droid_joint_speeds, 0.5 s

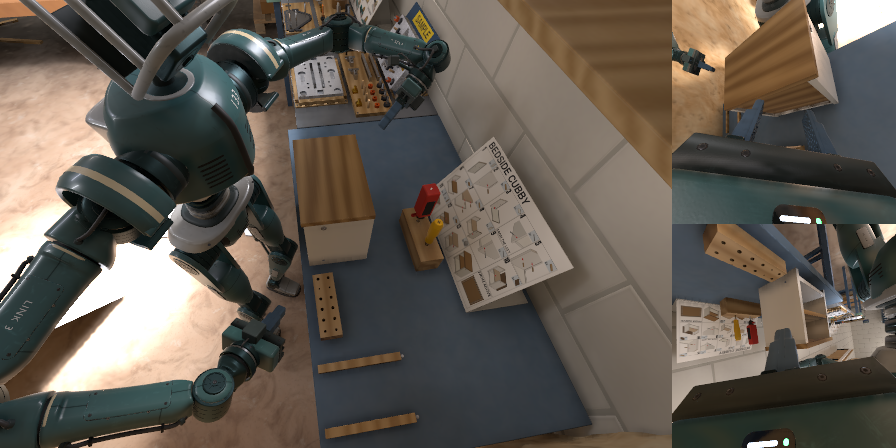R joints 59 90 -85 119 145 -49 82, 323 -230 1037, 5 86 -51, -100 2 -6, 0. L joints 73 71 -68 87 -46 106 22, 379 324 1133, -40 -65 -65, -11 73 -67, 55. Torso joints 495. Base. Camera 505 -369 1712, -19 50 -85, 93 37 1

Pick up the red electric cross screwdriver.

[0.00, 0.00, 0.00, 0.00, 0.00, 0.00, 0.00, 1.00, 0.17, -0.41, 0.01, -0.14, -0.52, 0.08, -0.34, 0.35, 0.000, 0.000, 0.000, 0.000]
